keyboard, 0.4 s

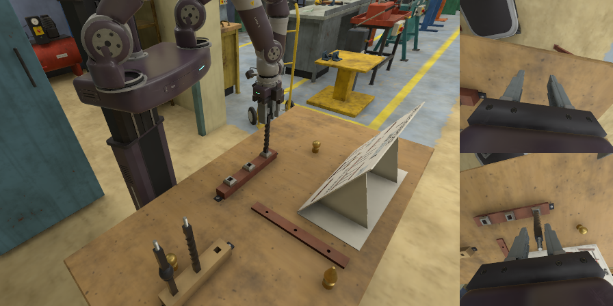R 107 433 778, 1 100 0, 68 -1 73, 34. L 164 562 1019, 0 100 -1, 68 1 73, 48. Base. Camera 629, -3 60 80, 100 5 0

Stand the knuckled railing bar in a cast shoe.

R> r31
